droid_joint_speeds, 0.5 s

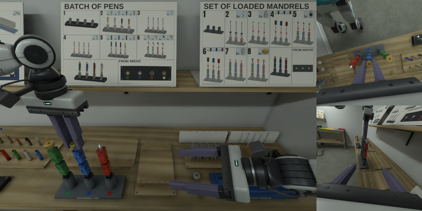R joints 114 52 -143 121 -131 -19 31, 422 -35 1000, 23 91 -34, 97 -25 0, 100. L joints 115 55 -101 104 106 -96 -134, 440 277 1054, 0 0 -100, 4 100 0, 24. Torso joints 374. Base. Head 4 31. Camera 160 7 1366, 85 6 -52, 7 -100 0

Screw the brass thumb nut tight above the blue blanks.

[-0.01, 0.00, 0.00, 0.00, 0.00, 0.00, 0.00, 0.22, -0.07, 0.01, 0.08, 0.01, -0.03, -0.03, -1.10, 0.90, 0.001, 0.000, 0.000, 0.000, 0.00, 0.00]
